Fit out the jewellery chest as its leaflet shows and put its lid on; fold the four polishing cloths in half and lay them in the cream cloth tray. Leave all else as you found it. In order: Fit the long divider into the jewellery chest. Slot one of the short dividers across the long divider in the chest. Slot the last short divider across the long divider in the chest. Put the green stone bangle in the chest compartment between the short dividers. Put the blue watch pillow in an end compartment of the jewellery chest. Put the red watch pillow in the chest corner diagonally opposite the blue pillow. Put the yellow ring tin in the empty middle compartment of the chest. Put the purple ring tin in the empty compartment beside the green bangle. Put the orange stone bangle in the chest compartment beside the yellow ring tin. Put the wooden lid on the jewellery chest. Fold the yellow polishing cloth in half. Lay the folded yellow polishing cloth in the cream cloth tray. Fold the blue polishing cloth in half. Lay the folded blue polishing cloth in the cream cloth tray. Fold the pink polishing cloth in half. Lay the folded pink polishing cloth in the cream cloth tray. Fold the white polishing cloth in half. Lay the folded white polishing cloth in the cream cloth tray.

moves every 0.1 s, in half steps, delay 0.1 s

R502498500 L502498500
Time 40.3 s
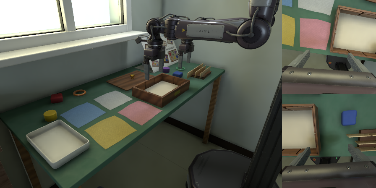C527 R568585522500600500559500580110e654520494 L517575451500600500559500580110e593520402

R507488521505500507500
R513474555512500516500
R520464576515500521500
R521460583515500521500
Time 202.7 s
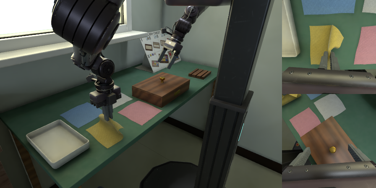C527 R531574487456588485468500595110e619472528 L468603401502600502572497570007e479504330

L490506488512500490500
L490506488512500490500
L491506490512500490500
L493508491510500489500
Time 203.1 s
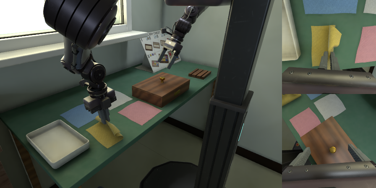C527 R531574487456588485468500595110e619472528 L466605399509599509571487569007e478501327

L493510491510500489500
L493512491510500489500
L493512491510500489500
L493512493512500490500
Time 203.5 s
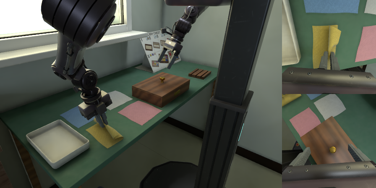C527 R531574487456588485468500595110e619472528 L464607397519597517569474567007e477500327

L493512493512500490500
L495514493510500491500
L497514495510500491500
L499516496508500491500
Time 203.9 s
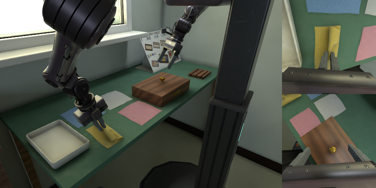C527 R531574487456588485468500595110e619472528 L462610395526593525567464565007e477501328

L499514496508500491500
L501508496
hold
hold
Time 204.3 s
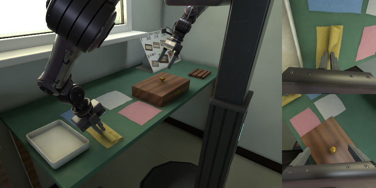C527 R531574487456588485468500595110e619472528 L462613395530591529565458563007e477503330

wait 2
L500498500500500500513
L500496498
L498496498
L498496498
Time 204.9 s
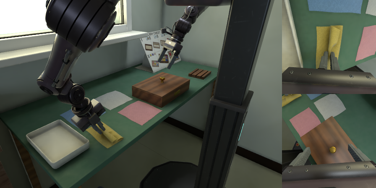C527 R531574487456588485468500595110e619472528 L462613395530591529565458563007e477503330

L498496498
L499496496
L495494491
L490490486
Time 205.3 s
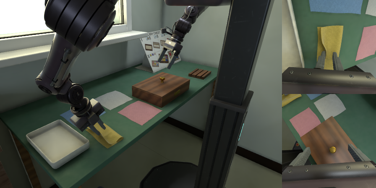C527 R531574487456588485468500595110e619472528 L461612394530591529565458563020e477502329

L486486486
L486484486500500502500
L488480484495500507500
L490476484488500514500
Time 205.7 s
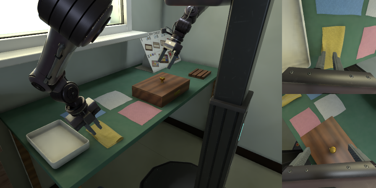C527 R531574487456588485468500595110e619472528 L458609391529591528566459564020e476500328

L496472489483500517500
L499470494483500517500
L501480496490500513500
L502492498
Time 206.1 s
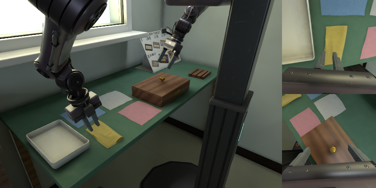C527 R531574487456588485468500595110e619472528 L457603389518597518570475567020e475494324

hold
hold
L516508515493500505506
L530516529486500512512
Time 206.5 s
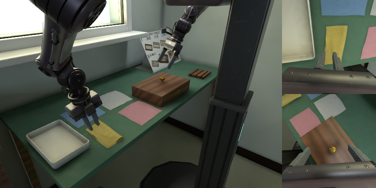C527 R531574487456588485468500595110e619472528 L457603389516597516570477568020e475494323

L535520534485500516500
L535520534485500516518
L537518534485500516500
L533516534486500514500
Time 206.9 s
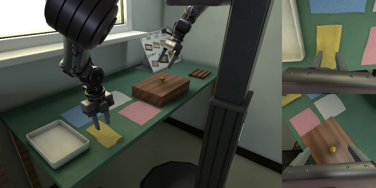C527 R531574487456588485468500595110e619472528 L464608397505600505572493569038e478501327

L519520517490500509500
L505524505
L500524498
L502520498
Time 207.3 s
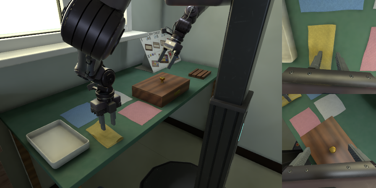C527 R531574487456588485468500595110e619472528 L467612400500600499572500570038e481507332

L502516498
L500512498
L500508500
L502508500
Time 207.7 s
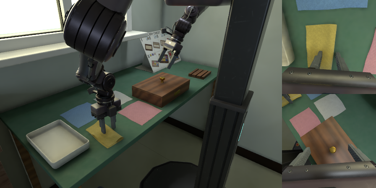C527 R531574487456588485468500595110e619472528 L467616400500600499572500570038e481509334

L502504498
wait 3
L502502498500500500496
hold
hold
